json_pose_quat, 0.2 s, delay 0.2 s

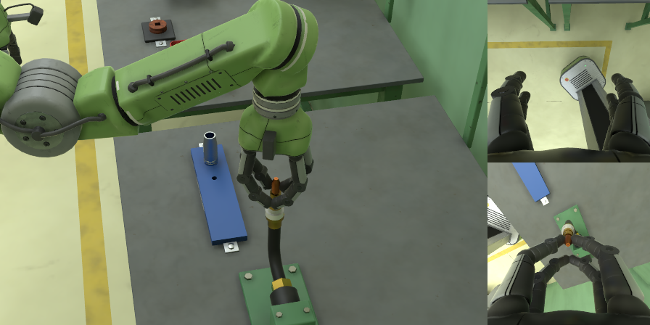R 452 -612 221, 0 0 -100, 48 -88 0, 7, tips 19 -12 147, 18 11 147, -18 6 145, -18 -5 145. L 382 -74 186, 1 -2 -100, -64 -77 1, 126, tips 18 74 147, 18 -74 147, -18 -74 147, -18 74 147. Base. Camera -166 -1101 979, 56 49 -67, 66 -75 0
{"right": {"position": [0.452, -0.612, 0.221], "rotation": [0.002, 0.969, 0.246, -0.001], "gripper": 0.007, "thumb": [0.019, -0.012, 0.147], "index": [0.018, 0.011, 0.147], "middle": [-0.018, 0.006, 0.145], "ring": [-0.018, -0.005, 0.145]}, "left": {"position": [0.382, -0.074, 0.186], "rotation": [0.010, 0.941, -0.338, 0.008], "gripper": 0.126, "thumb": [0.018, 0.074, 0.147], "index": [0.018, -0.074, 0.147], "middle": [-0.018, -0.074, 0.147], "ring": [-0.018, 0.074, 0.147]}, "base": [0.000, 0.000, 0.000]}

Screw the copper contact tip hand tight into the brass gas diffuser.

{"right": {"position": [0.451, -0.609, 0.220], "rotation": [-0.001, 0.988, 0.156, -0.002], "gripper": 0.010, "thumb": [0.019, -0.014, 0.147], "index": [0.018, 0.012, 0.147], "middle": [-0.018, 0.007, 0.145], "ring": [-0.018, -0.007, 0.146]}, "left": {"position": [0.381, -0.074, 0.186]}}
